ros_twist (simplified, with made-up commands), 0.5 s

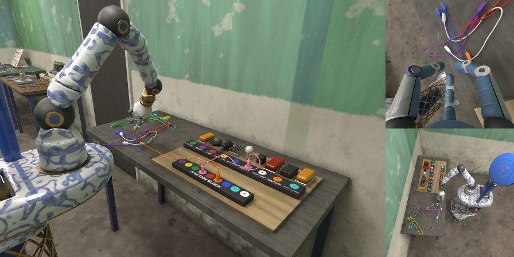R 448 183 135, -6 57 -82, 45 -72 -53, 24, tips 0 -20 147, 17 9 147, -17 10 147. Base. Camera -144 -814 558, 65 66 -37, 71 -70 1

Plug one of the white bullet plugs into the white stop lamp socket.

twist: {linear: {x: -0.011, y: 0.092, z: -0.137}, angular: {x: 0.09, y: 0.42, z: -0.22}}
gripper: {position: 0.024}
thumb: {thumb_x: 0.000, thumb_y: 0.000, thumb_z: 0.000}
index: {index_x: 0.000, index_y: 0.000, index_z: 0.000}
middle: {middle_x: 0.000, middle_y: 0.000, middle_z: 0.000}
cmd_vel: {linear: {x: 0.000, y: 0.000}, angular: {z: 0.000}}
